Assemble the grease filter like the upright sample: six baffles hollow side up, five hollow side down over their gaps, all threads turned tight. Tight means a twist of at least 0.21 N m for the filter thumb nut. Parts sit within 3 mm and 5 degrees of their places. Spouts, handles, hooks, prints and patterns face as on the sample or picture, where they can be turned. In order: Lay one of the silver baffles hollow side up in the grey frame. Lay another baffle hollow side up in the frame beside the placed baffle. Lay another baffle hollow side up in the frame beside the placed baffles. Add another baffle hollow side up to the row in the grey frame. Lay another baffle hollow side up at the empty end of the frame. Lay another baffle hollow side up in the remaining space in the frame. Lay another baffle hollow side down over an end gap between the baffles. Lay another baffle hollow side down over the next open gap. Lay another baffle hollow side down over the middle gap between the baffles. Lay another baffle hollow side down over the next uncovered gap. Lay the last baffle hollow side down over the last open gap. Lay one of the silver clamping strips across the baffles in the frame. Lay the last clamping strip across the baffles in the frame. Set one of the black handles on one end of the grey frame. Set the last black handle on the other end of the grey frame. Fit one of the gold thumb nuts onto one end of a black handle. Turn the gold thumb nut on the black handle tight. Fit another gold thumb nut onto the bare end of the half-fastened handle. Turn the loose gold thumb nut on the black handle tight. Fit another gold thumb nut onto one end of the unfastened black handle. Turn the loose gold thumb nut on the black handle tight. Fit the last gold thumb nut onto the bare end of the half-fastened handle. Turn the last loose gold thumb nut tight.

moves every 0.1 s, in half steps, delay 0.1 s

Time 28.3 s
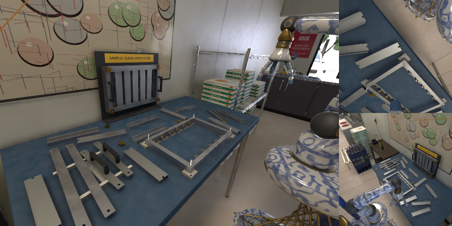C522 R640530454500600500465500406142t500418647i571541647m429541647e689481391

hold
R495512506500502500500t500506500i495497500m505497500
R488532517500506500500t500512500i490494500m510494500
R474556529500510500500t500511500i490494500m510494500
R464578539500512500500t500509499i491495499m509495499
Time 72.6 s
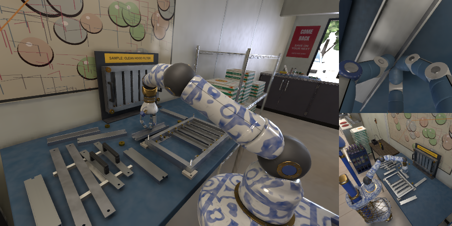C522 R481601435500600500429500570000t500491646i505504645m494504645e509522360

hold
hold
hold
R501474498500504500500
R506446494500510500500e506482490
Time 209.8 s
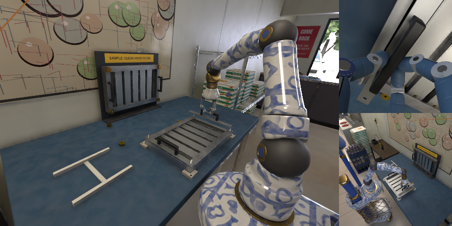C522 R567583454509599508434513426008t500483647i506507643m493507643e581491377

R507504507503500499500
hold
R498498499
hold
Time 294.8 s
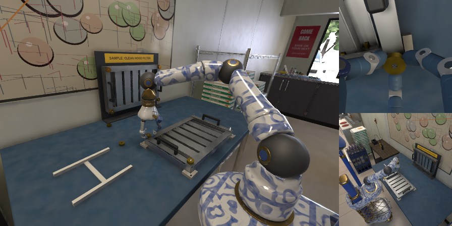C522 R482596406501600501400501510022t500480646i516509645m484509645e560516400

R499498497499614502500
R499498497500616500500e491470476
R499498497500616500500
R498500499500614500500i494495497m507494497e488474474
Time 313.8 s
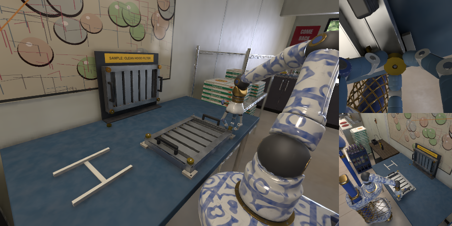C522 R593596435500600499597500474022t500481646i516510646m483510646e612493369

R498500503501590498500t500502499i499498499m502498499e471488501
R498500503500564500500t500499500i501500500m499500500
R499500502500512500500t500498501i501500500
R499500502500462500500t500497501i501500500m499500500
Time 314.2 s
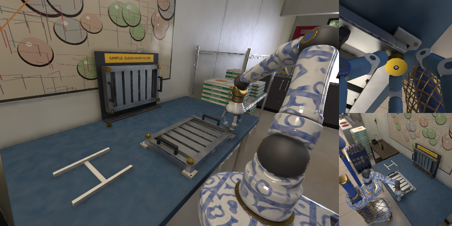C522 R592596436500600500577500436025t500480646i517510646m481511647e607491369

R500500500500420500500t500497500i502501500m499500500e528512501
R500500500500394500500m499501500
R500502500500384500500m499501499e542522500
R500500500500382500500t500499500i502501500
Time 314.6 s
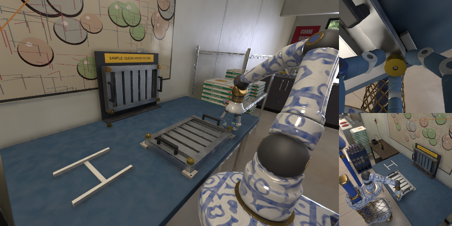C522 R592596436501600500600499501029t500477646i519511646m479511647e614495369

R502500501502380501500m499501500e545526500
R500500500502380501500t500499500
R500500500500382500500e546532502
R500500500500380500500t500499501i501500500
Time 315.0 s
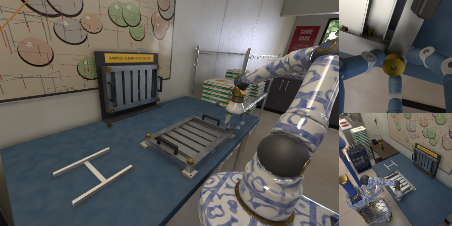C522 R592596436500600500563499578032t500476646i521512646m478512647e623500369

R500500500500382500500t500499501e545540504
R498500499500384500500
R500500500500382500500t500499500e539542505
R500500500500382500500
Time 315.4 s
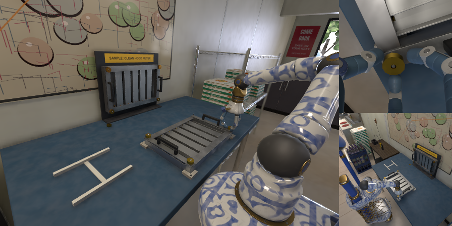C522 R592596436500600500480500598033t500475647i521512646m478512647e632509370

R501500498500380500500e534544507
R500500500500382500500
R500502500500382500500e528544508
R500500500500382500500
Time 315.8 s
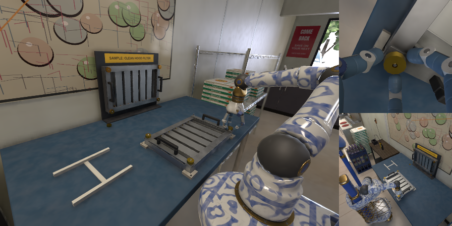C522 R592596436499600500412500547034t500475647i521512646m478512647e638518371

R500500500502380501500e523542509
R500500500503382499500
R500502500501382498500e517540510
R498500499500382500500t500503500i498499500m503499500
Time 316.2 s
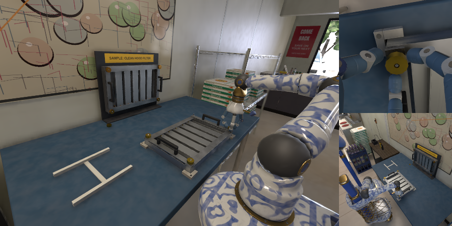C522 R592596436500600500412500452034t500475647i521512646m478512647e643526373

R500500500500380500500t500508500i493496500m507496500e513540510
R500500500500386500500t500503500i499499500m502499500
R498500499500406500500t500505498i494497497m506496497
R500500500502432501500t500506497i490494495m510495495e505520503
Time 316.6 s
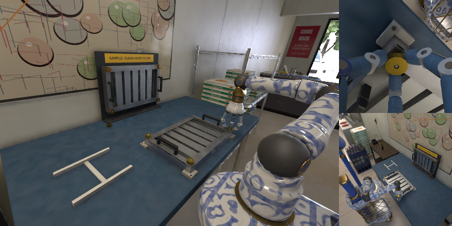C522 R592596436500600499463499407025t500480646i519512646m482510646e645533375

R500500500502464501500t500507497i489493495m511494495
R500500500500488500500t500505498i492493496m508496497
Rt500505498i492493496
Ri491493496
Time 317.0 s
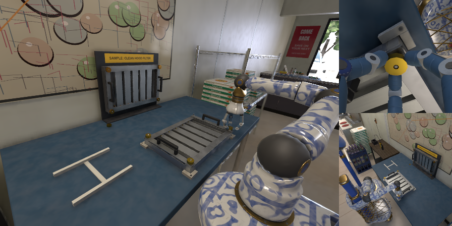C522 R592596436500600499479499402023t500481646i517511646m484509646e645535375

R499500502500504500500m509496496
R499500502500524500500
R500498500500550500500t500506497
R500498500500582500500e495476492
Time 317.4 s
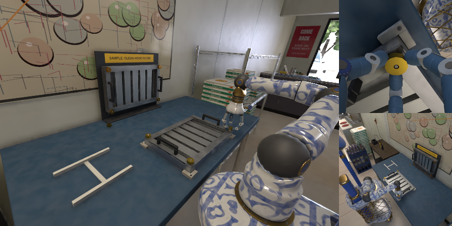C522 R592596436500600500462499408022t500481646i518510646m485510646e645533375

R501500498500606500500e493474493
R501500498498618499500t500505498i490495496m506494497
R501498498498618499500t500506498i489495495m507493496e486462492
R501498498498620499500m507494496
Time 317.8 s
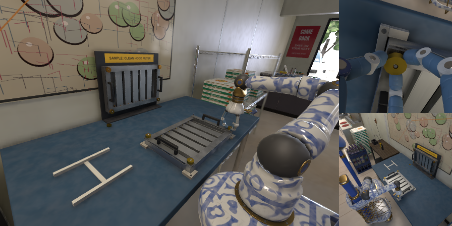C522 R592596436500600500406500465022t500481646i517510646m484509646e642526373

R499498497500618500500t500507497e485464491
R498498499500620500500
R498498499500618500500e479460492
R498498499500618500500
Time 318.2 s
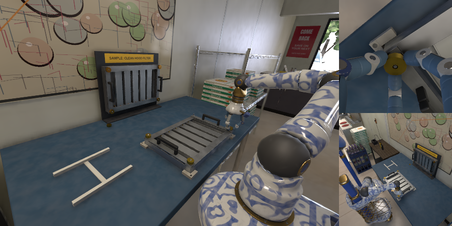C522 R592596436500600501414500550022t500481646i517510646m484509646e638517371

R498498499499618502500e474460493
R497498498499618502500
R497498501499620502500e465460495
R497498501498620499500i492495496m509495496
